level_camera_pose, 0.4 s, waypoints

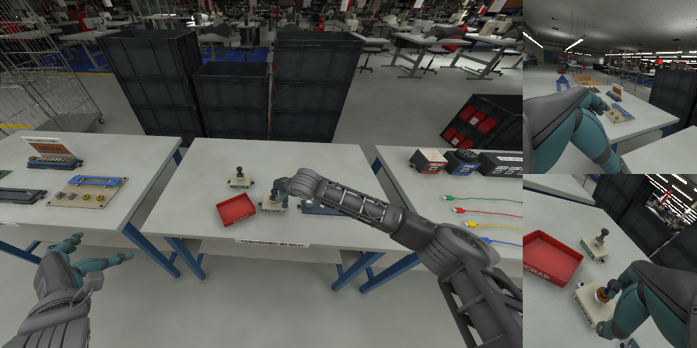R 75 581 434, 1 100 0, -37 1 93, 27, tips 15 17 124, 16 74 125, 6 44 74, -10 40 66. L -357 399 165, -5 68 73, 93 30 -22, 96, tips 15 12 123, 21 -106 124, 4 -106 125, -13 -107 122. Base. Head -19 45. Camera 689, 0 71 71, 100 0 0
R519645359501600500463501593027t500500500i500500500m500500500r500500500 L411600291495568573593530478096t500500500i500500500m500500500r500500500 B500500500 E500500

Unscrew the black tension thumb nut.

R515645368501600499470501595028i500502500m500500499
